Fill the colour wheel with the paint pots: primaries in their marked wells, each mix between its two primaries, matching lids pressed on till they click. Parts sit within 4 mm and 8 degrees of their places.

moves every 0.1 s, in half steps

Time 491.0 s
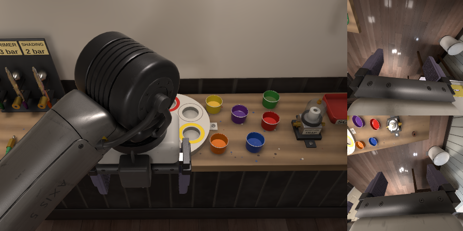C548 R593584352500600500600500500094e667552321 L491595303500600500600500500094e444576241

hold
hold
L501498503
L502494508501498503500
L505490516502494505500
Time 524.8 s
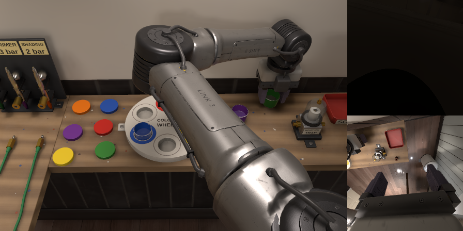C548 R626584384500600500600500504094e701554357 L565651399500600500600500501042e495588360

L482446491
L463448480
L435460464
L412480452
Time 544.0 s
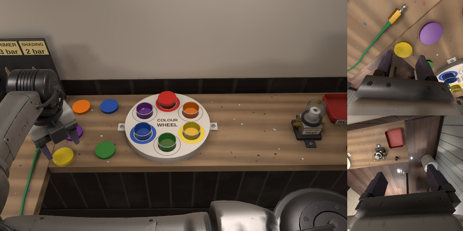C548 R625584384500600500600500504094e701554357 L434649356500600500578500563056e443585277

L492532495
L500526500
L502520501
hold
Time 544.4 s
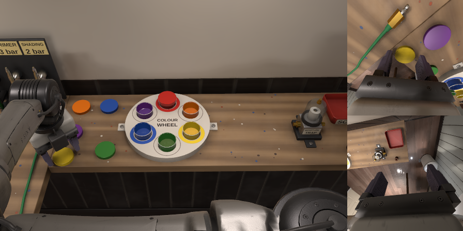C548 R625584384500600500600500504094e701554357 L434653356500600500578500563056e443586278

hold
hold
hold
L500500500
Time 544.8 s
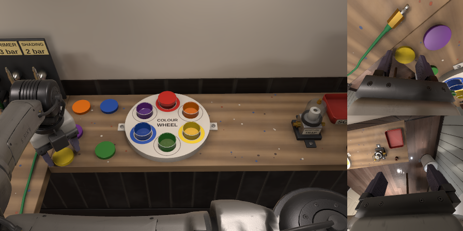C548 R625584384500600500600500504094e701554357 L434654356500600500578500563056e443586278

L500510500
L499524502
L499526502500500500490
L500516500
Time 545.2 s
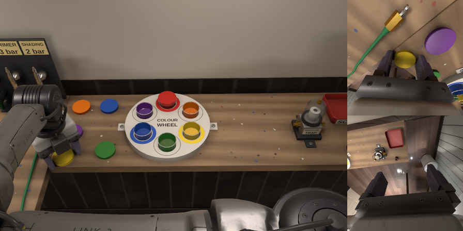C548 R626584384500600500600500504094e701554357 L434658356500600500578500563056e443586279

hold
hold
hold
hold
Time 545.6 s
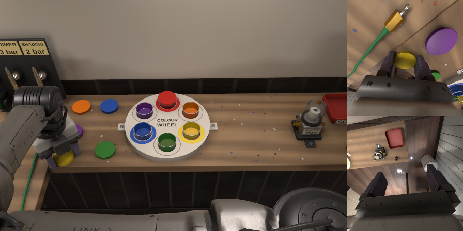C548 R625584384500600500600500504094e701554357 L434658356500600500578500563048e443586279

hold
hold
L500480500
L502458501
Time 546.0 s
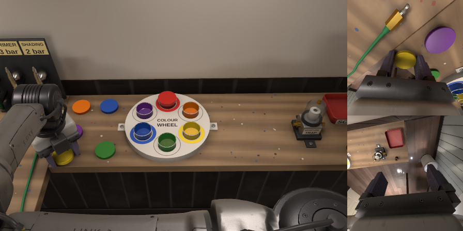C548 R626584384500600500600500504094e701554357 L434655356500600500578500563048e443586279

L512440503
L530436505502500501500
L562448510503500502500
L591470516503500502500
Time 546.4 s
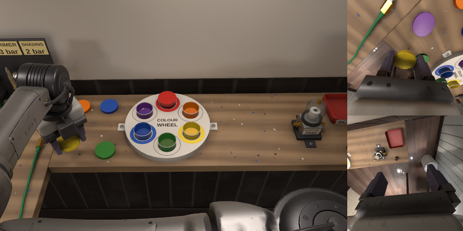C548 R625584384500600500600500504094e701554357 L442644358498600502578500563048e443585276

L608488520503500502500
L614496521503500502500
L615500520503500502500
L618500519503500502500
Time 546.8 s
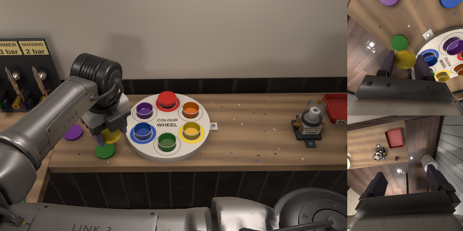C548 R625584384500600500600500504094e701554357 L466643362496600504577500563048e443585282

Re500502500 L615500520503500502500e505496557
L615502520503500502500
L614498521505500503500
L616502518
